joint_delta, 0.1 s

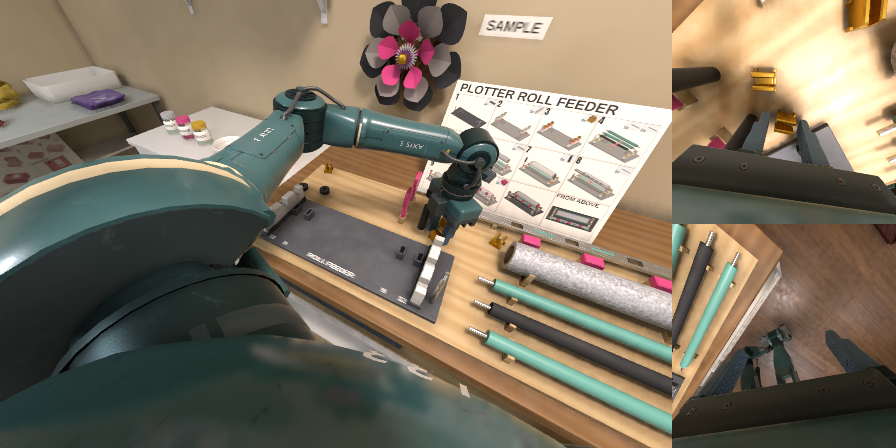R joints 142 77 -124 125 -71 98 -114, 329 -328 1042, 0 0 -100, -34 -94 0, 110. L joints 88 40 -96 90 -92 83 24, 509 202 883, 1 0 -100, -43 -90 -1, 38. Torso joints 366. Base. Head 50 45. Camera 82 62 1296, 45 54 -71, 77 -64 0

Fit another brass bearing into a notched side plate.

L501500500500501501500462 E499500
